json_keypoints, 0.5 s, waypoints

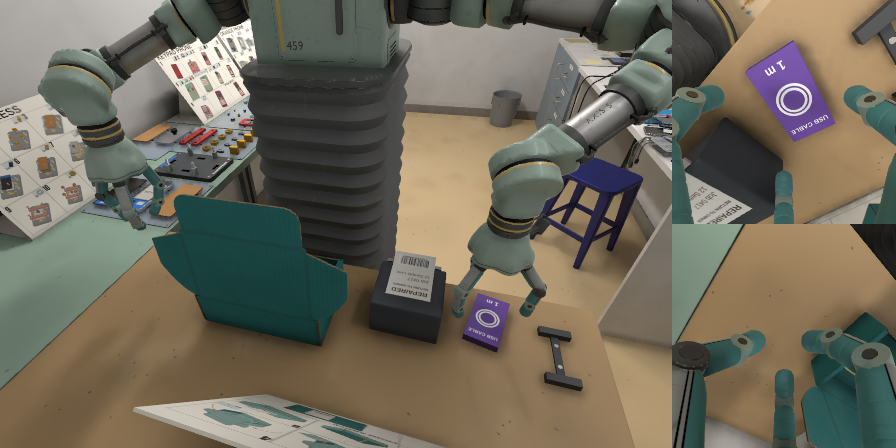R 424 -250 176, 1 0 -100, -17 99 -1, 36, tips 0 -26 146, 22 13 147, -22 13 146. L 356 378 69, 0 0 -100, 23 97 0, 108, tips 0 62 146, 54 -31 147, -53 -31 147. Base. Camera 826 277 555, -75 -26 -61, -30 95 -4
{"right": {"points": [423.7, -249.8, 296.2, 429.2, -277.8, 176.3, 419.7, -222.8, 176.0], "thumb": [0.0, -26.3, 146.1], "index": [22.1, 12.7, 146.7], "middle": [-22.3, 13.3, 146.2]}, "left": {"points": [356.1, 377.9, 189.0, 371.0, 440.0, 69.0, 341.8, 315.5, 69.0], "thumb": [0.0, 62.1, 146.1], "index": [53.7, -30.9, 146.7], "middle": [-53.5, -30.8, 146.6]}, "base": [0.0, 0.0, 0.000]}

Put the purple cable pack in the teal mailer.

{"right": {"points": [423.6, -249.7, 296.2, 429.1, -277.9, 176.4, 419.6, -222.6, 176.1], "thumb": [0.0, -26.2, 146.1], "index": [22.4, 12.8, 146.8], "middle": [-22.7, 13.7, 145.8]}, "left": {"points": [355.1, 376.8, 134.1, 370.1, 439.0, 14.1, 340.8, 314.3, 14.2], "thumb": [0.0, 61.8, 146.1], "index": [53.9, -30.5, 146.5], "middle": [-53.8, -31.0, 146.6]}, "base": [0.2, 0.1, 0.000]}
